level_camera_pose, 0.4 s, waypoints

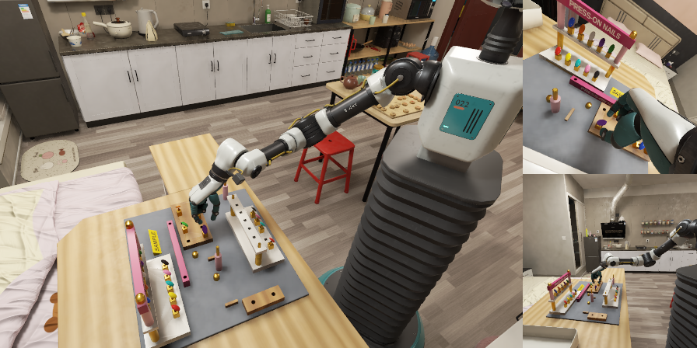R -138 695 650, 7 99 -13, -91 1 -41, 14, tips 15 26 124, 15 67 125, 6 43 74, -10 40 66, -21 39 60. Base. Camera 801, 3 62 79, 100 -5 0
R465674412507599487409501459014t500500500i500500500m500500500r500500500l500500500 B500500500

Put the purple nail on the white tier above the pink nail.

R463676412506599487409500460015t501499500i500501500l500500499
